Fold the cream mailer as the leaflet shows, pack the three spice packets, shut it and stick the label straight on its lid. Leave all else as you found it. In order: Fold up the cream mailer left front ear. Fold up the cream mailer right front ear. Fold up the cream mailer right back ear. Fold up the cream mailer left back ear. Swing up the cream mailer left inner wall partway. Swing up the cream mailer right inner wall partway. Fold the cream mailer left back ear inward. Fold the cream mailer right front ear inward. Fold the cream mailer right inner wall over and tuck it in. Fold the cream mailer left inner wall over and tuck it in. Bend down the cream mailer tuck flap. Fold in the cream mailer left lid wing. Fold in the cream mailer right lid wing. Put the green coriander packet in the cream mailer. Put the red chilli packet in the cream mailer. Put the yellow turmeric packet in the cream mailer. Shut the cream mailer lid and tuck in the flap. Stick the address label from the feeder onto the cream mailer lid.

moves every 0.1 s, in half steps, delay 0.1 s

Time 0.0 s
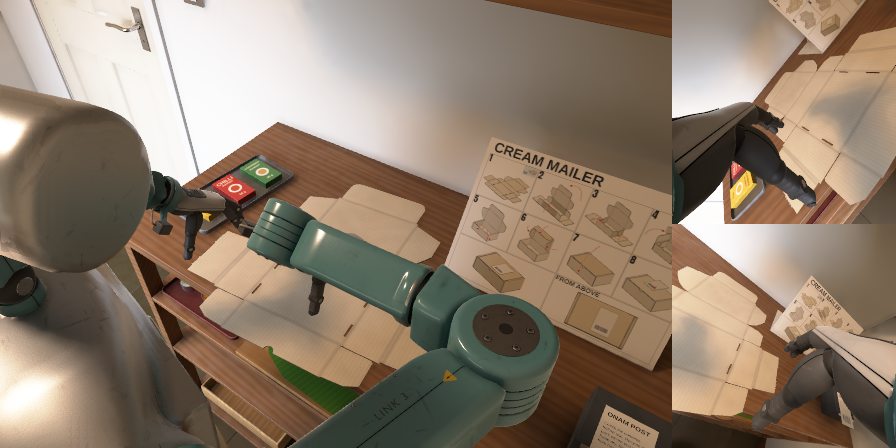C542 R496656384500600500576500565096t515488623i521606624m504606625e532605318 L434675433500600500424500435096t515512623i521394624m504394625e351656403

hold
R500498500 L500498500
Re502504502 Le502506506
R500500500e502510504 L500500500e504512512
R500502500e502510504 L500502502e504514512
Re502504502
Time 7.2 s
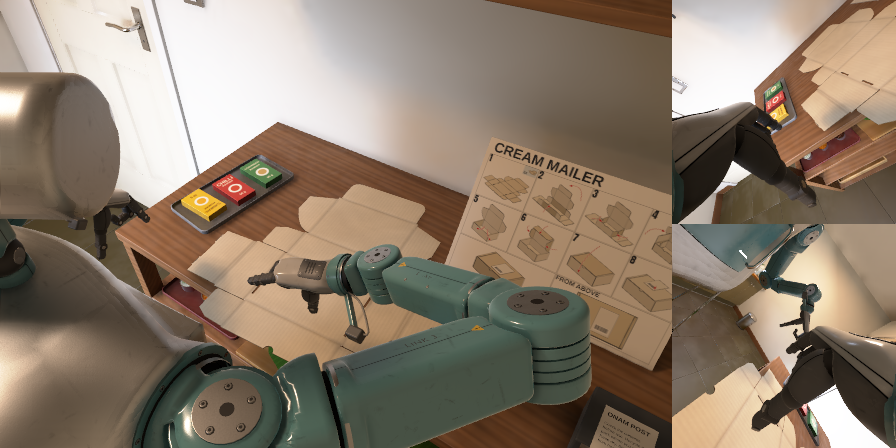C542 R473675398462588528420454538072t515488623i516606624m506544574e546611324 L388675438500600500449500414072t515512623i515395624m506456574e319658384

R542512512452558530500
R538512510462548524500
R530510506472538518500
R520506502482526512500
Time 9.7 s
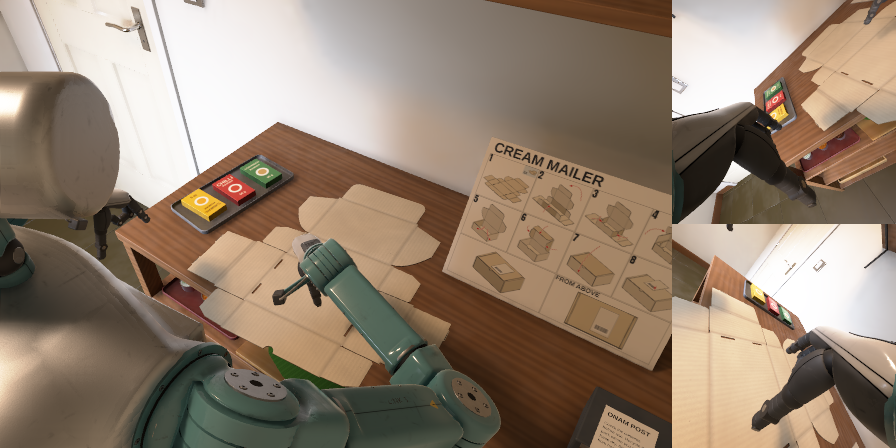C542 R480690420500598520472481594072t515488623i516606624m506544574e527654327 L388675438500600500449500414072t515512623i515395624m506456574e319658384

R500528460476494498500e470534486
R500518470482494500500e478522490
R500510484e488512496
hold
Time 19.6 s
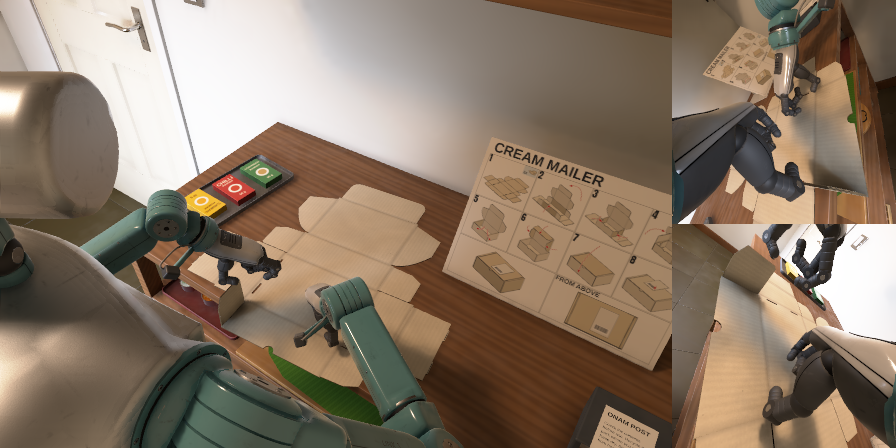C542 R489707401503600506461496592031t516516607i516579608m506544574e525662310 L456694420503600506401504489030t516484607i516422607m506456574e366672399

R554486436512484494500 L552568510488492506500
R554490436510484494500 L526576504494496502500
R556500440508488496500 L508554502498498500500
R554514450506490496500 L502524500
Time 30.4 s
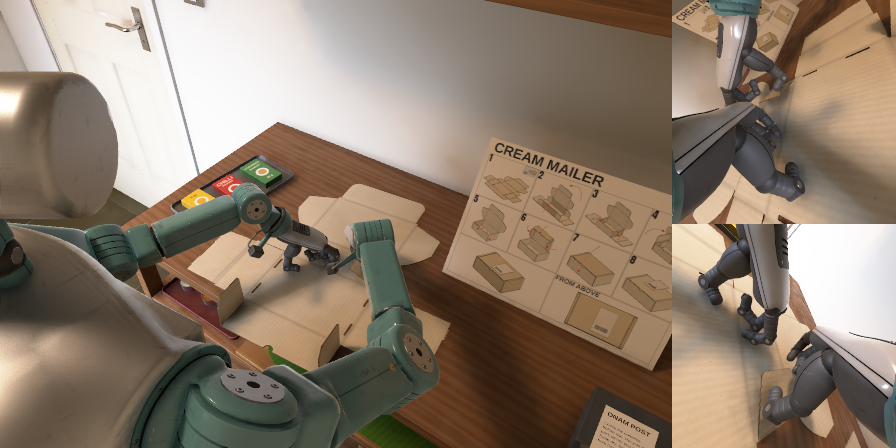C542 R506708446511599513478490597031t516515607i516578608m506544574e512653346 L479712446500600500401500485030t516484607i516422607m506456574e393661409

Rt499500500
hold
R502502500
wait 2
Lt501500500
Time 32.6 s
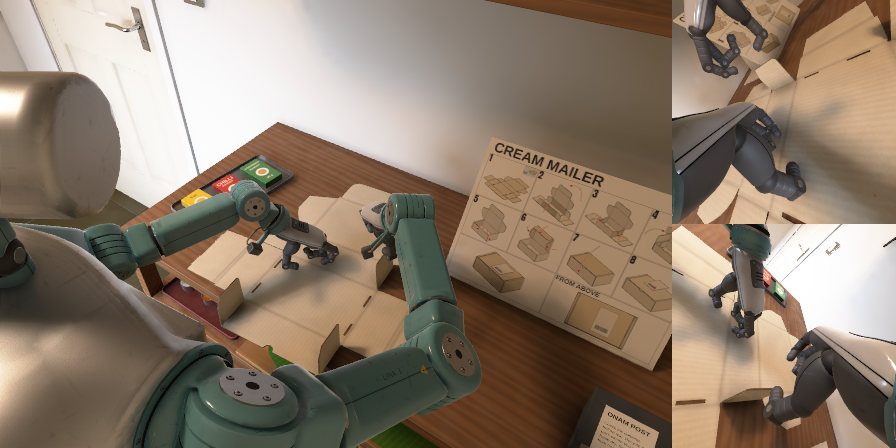C542 R513688440507599514460491591030t516516607i516578608m506544574e523647341 L477709448501600501401501487030t517484607i516422607m506456574e389660412

R420552482482512510500 L448486572512516492500
R436562484484510510500 L448486572512516492500
R458578490490506506500 L450486570510514492500
R480570496 L448494568510514494500
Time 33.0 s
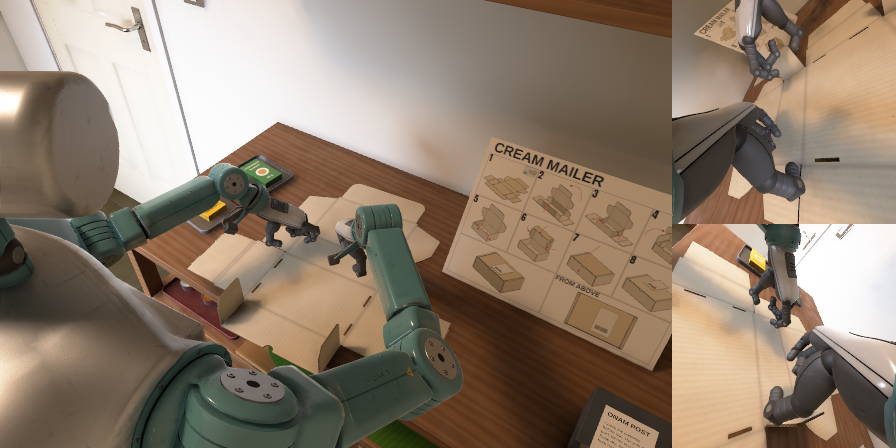C542 R498700436501600501467499594030t516516607i516578608m506544574e517653343 L466706463507599509400507498030t517484607i516422607m506456574e383657417

R494536498 L444508562508512496500
R500516500500500502500 L456520544506508496500
R502524500 L480526520
R500532500 L498528504
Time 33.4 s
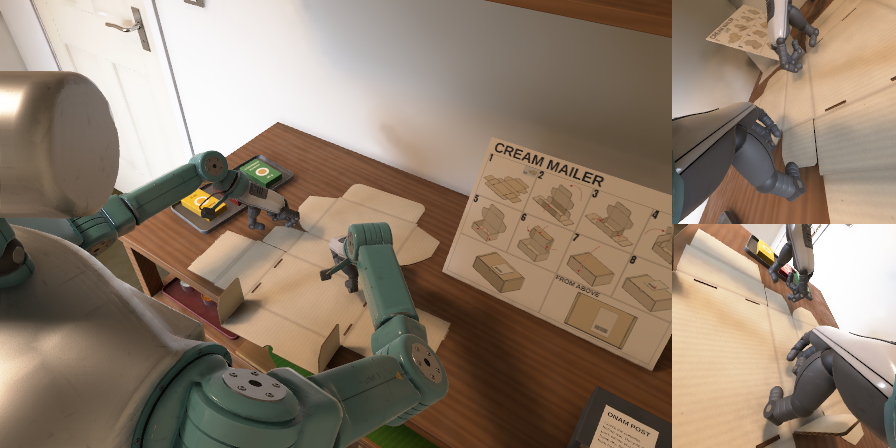C542 R496708436500600500467500594030t516516607i516578608m506544574e515654343 L457707474511599513401510505030t516484607i516422607m506456574e381654420

R500530500 L504526498
R500518500 L504518496
R500514498 L508510496
L514504496
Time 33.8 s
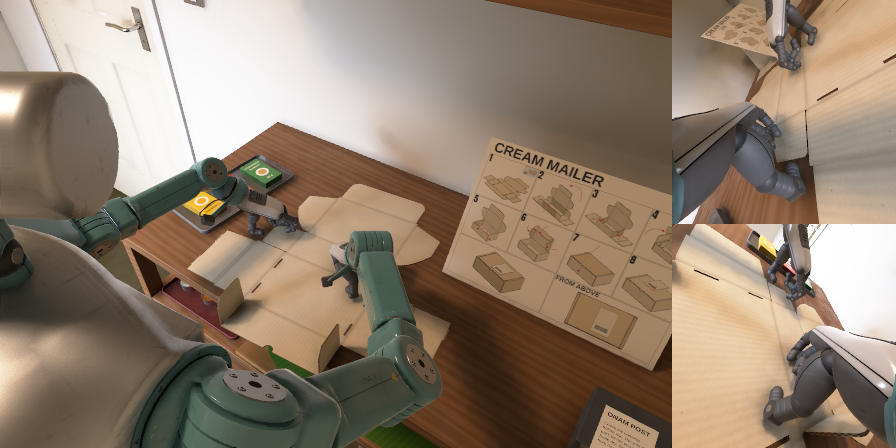C542 R496712436500600500467499595030t516516607i516578608m506544574e513655343 L457712474512598513401511506030t516484607i516422607m506456574e384655419

L516502494
L512500494t499500500
L508498496t500499500
L508490496t501498499
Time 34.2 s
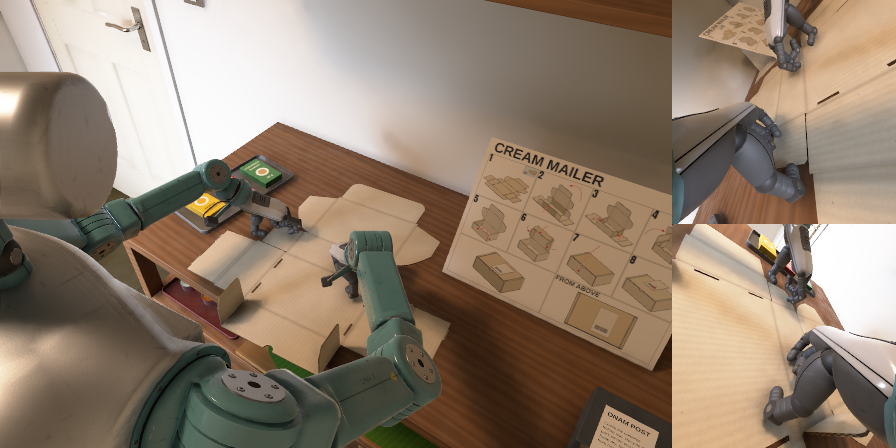C542 R496712436500600500467500595030t516516607i516578607m506544574e513655343 L459712473511598514401510506031t515486608i516422607m506456574e384655419

Rt501500500 L508480496t501497499
L510472496t502497498
R500514498500500500500 L514468494t502497498
L520464490t503497498
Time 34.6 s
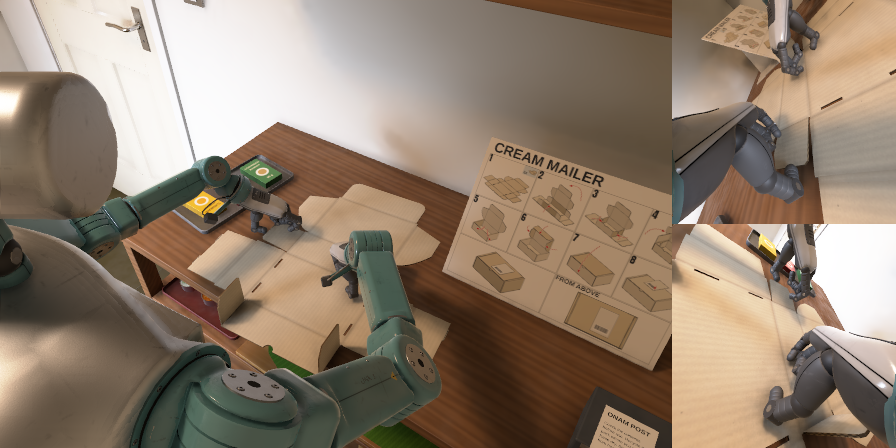C542 R496712436500600500467500595030t516516607i516578607m506544574e513655343 L459708473511598514401510506031t514485608i516422607m506456574e383654419

L526460486
L534462482498498500500
L540466478t503498499
L546474474498494500500t503498499
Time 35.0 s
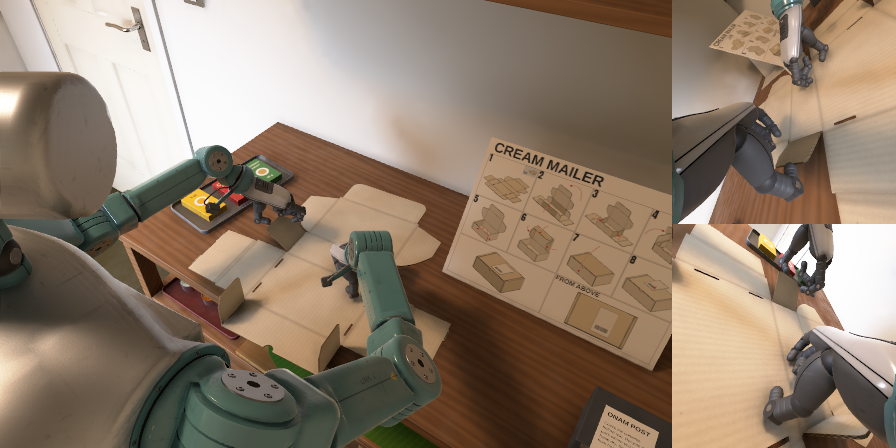C542 R497712436500600500468500595029t516516607i516578607m506544574e513655343 L463699471511598514401510505029t515484607i516422607m506456574e384653420

L552482472500486498500t503499499
L554496472500480498500
L552508472500478500500t502501500
L548520474498480500500
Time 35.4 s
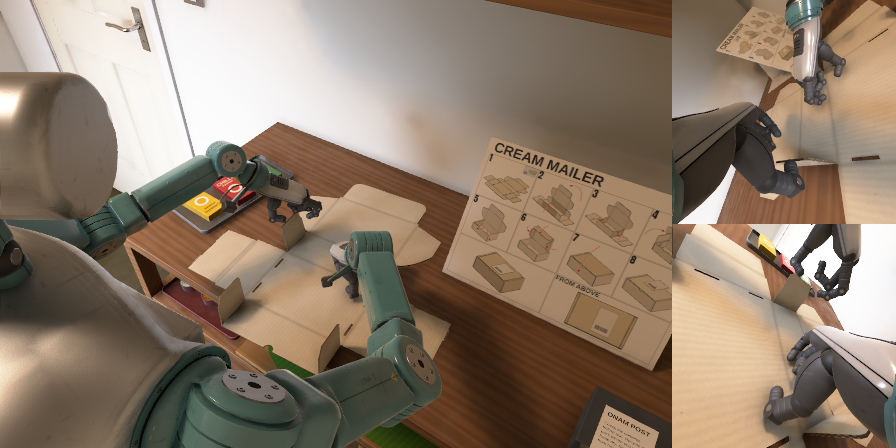C542 R497712436500600501468499595029t516516607i516578607m506544574e513655343 L474694465510598515401511495026t517481606i516422607m506456574e389654418

L542530478500480500500t501503501
L534540484500480500500t500504501
L528542488500480500500t499504501
Rt501499501 L520540492500484500500
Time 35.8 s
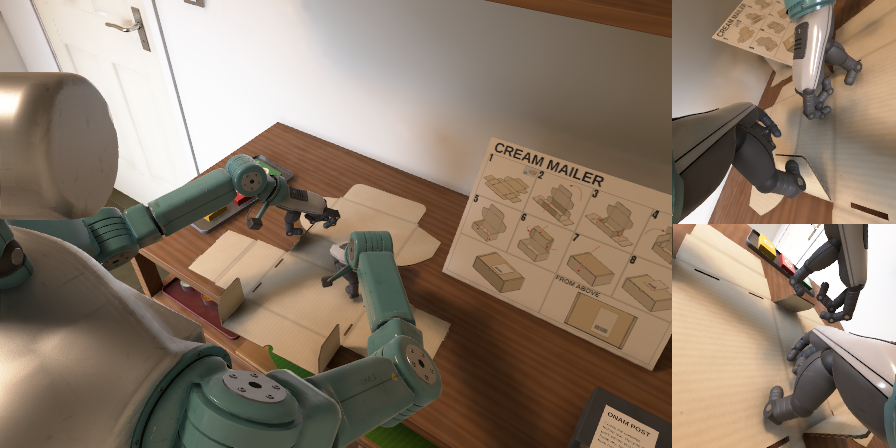C542 R497712436500600500468500595029t516516607i516578607m506544574e513655343 L482700461507599515402510481029t518483607i516422607m506456574e394657413

L512540494500490498500
L506536498t499501500
L504530500500498500500
R498514498 L502518500
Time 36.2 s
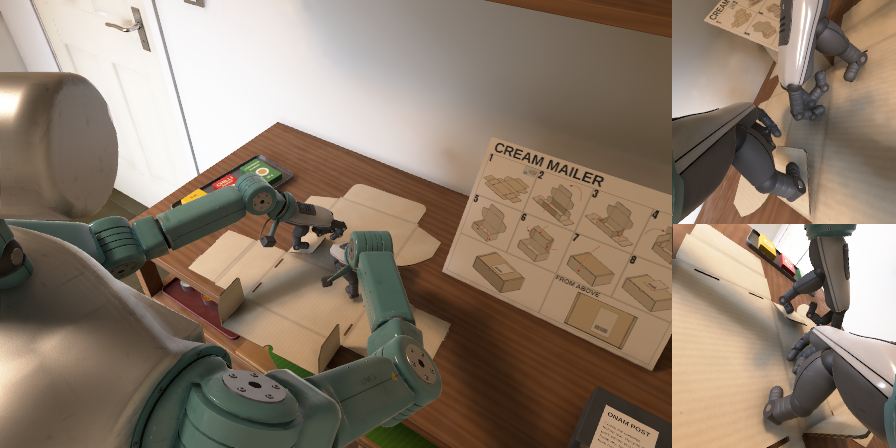C542 R497712436500600500468500595029t516516607i516578607m506544574e513655343 L484708460507599516404511475031t517485607i516422607m506456574e397658410

hold
L500504502t499500499
Lt500499499
hold
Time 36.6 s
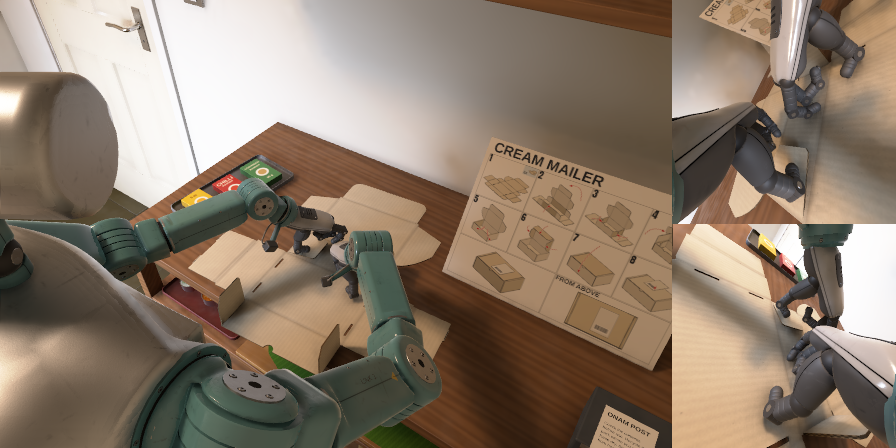C542 R497712436500600500468500595029t516516607i516578607m506544574e513655343 L484709460506599516404510474030t516485607i516422607m506456574e397658410

hold
hold
Rt501499500 L502502502
hold
L502502502
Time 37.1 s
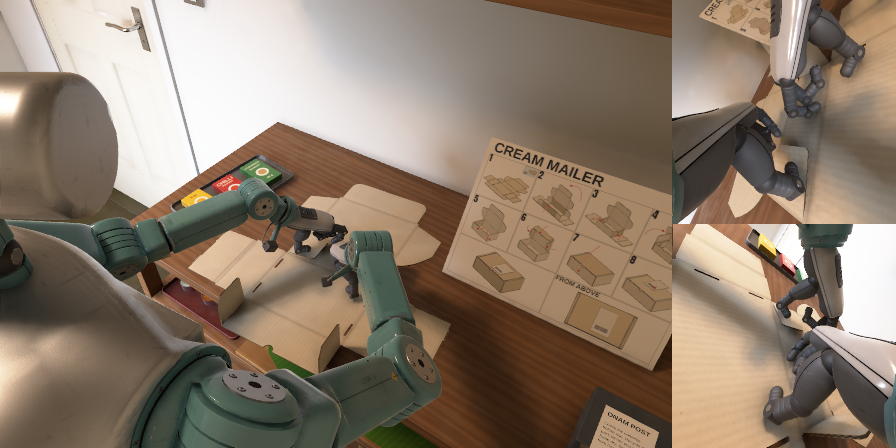C542 R497712436500600500468500595029t516516607i516578607m506544574e513655343 L484709460506599516404510474029t516484607i516422607m506456574e397658410

hold
hold
L494468504500504500500
L484432510500512500500
L464414522500522500500
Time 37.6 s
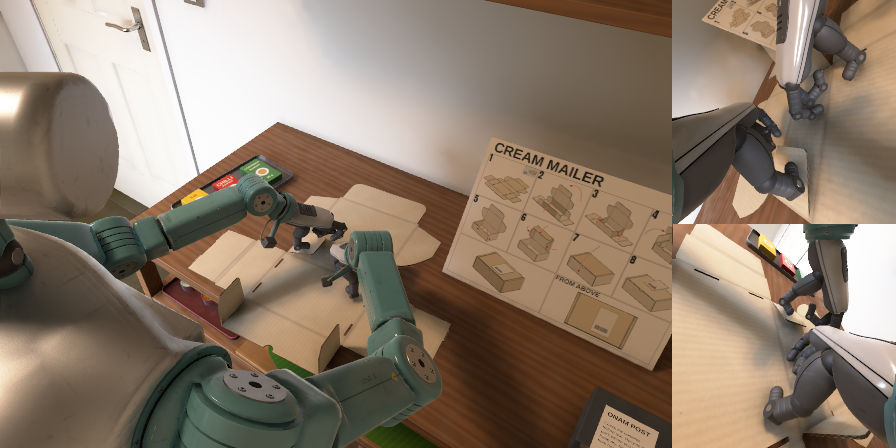C542 R497712436500600500468500595029t516516607i516578607m506544574e513655343 L483705460507599516403510476029t516484607i516422607m506456574e396658411

R498510498 L450416528500530500500t500501500
R498494498i500501500 L456432524500526500500
R496478494 L464452516498516500500
R486474476e522500476 L440478504498510500500
